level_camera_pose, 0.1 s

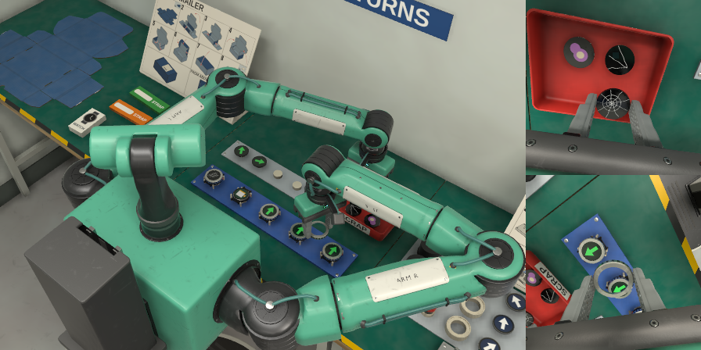R 110 1092 812, 0 100 0, -88 0 -47, 49. L 252 1161 999, 0 100 1, -77 -1 64, 42. Base. Camera 1226, -1 74 67, 100 2 0
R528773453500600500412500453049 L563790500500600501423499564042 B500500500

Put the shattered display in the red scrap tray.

R528773453500600500412500453039 L563792500500600501423499564038
